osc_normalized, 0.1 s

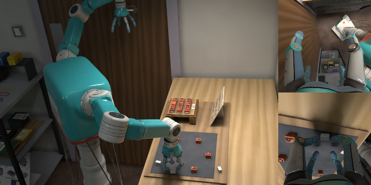R 248 -507 45, 4 8 -100, -27 96 7, 51, tips 0 -32 123, 32 0 123, 0 32 123, -32 0 123. L 419 301 419, 0 0 -100, 0 -100 0, 126, tips 0 73 123, 73 0 123, 0 -73 123, -73 0 123. Base. Camera -295 -1533 1092, 33 80 -50, 89 -44 -11

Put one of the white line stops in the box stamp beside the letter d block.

[0.000, 0.002, -0.025, 0.000, 0.000, 0.000, 0.20, 0.000, 0.000, 0.000, 0.000, 0.000, 0.000, 0.000, 0.000, 0.000, 0.000, 0.000, 0.000, 0.000, 0.000, 0.000, 0.000, 0.000, 0.000, -1.00, 0.000, 0.000, 0.000, 0.000, 0.000, 0.000, 0.000, 0.000, 0.000, 0.000, 0.000, 0.000, 0.000, 0.000, 0.000]
